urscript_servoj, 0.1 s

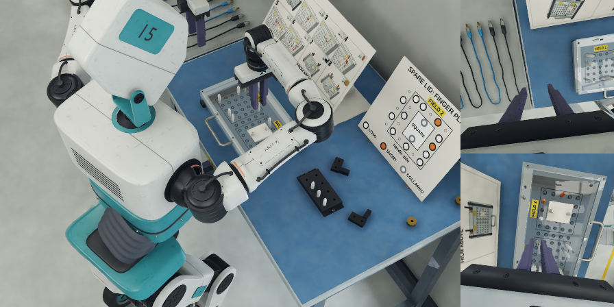R joints 100 17 -94 87 -80 90 0, 473 -40 60, 0 0 -100, -93 36 0, 18. L joints 102 41 -86 84 -82 103 -157, 514 241 128, 0 0 -100, -36 -93 0, 56. Torso joints 291. Base. Camera -398 -762 1402, 41 40 -82, 66 -75 -4
servoj([1.7478, 0.3010, -1.6401, 1.5133, -1.4000, 1.5633, 0.0010]) # right
rq_move(220) # right
servoj([1.7829, 0.7195, -1.5037, 1.4672, -1.4292, 1.7916, -2.7423]) # left
rq_move(144) # left
set_torso([0.291])
set_base([0.000, 0.000, 0.0000])

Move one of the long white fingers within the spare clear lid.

servoj([1.7444, 0.3033, -1.6425, 1.5191, -1.4041, 1.5593, 0.0039]) # right
set_base([0.000, 0.000, 0.0003])
